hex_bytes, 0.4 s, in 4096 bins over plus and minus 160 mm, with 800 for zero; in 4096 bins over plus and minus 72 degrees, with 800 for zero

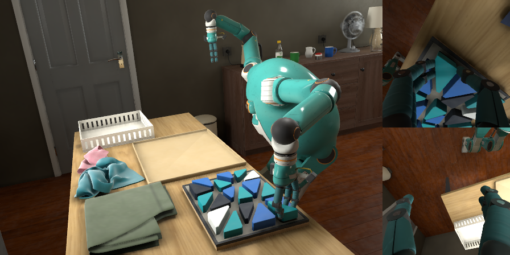R 107 267 1982, 0 100 0, 1 0 -100, 126, tips 0 -75 146, 12 74 147, -12 74 147. L 219 548 815, 0 100 -1, -63 -1 -78, 37, tips 0 27 145, 12 -27 146, -12 -27 146. Base. Camera 1361, -3 33 94, 100 9 0

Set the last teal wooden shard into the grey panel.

80080080080080080000080080080080080080080080080080480485C800800800D35800800800800800800800800800800800800
